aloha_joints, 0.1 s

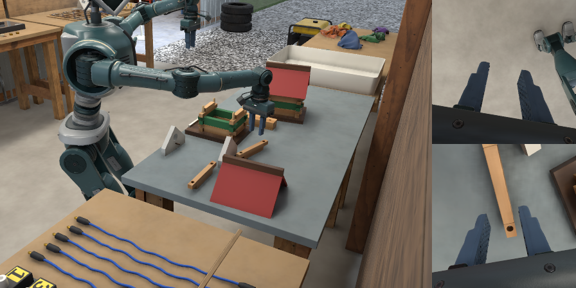R joints 87 16 -92 48 -91 86 -11, 617 -155 98, 0 0 -100, -68 73 0, 35. L joints 121 77 -97 110 -75 109 6, 368 376 282, -1 0 -100, -50 -87 0, 35. Torso joints 429. Base. Camera 364 -1481 736, 7 88 -47, 100 -6 4
[2.109, 1.336, -1.697, 1.928, -1.303, 1.904, 0.105, 0.32, 1.515, 0.277, -1.601, 0.830, -1.582, 1.508, -0.193, 0.32, 0.429, 0.000, 0.000, 0.000]

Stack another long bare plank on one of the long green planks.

[2.109, 1.336, -1.697, 1.929, -1.303, 1.905, 0.105, 0.32, 1.467, 0.259, -1.614, 0.794, -1.601, 1.455, -0.205, 0.32, 0.429, 0.000, 0.000, 0.000]
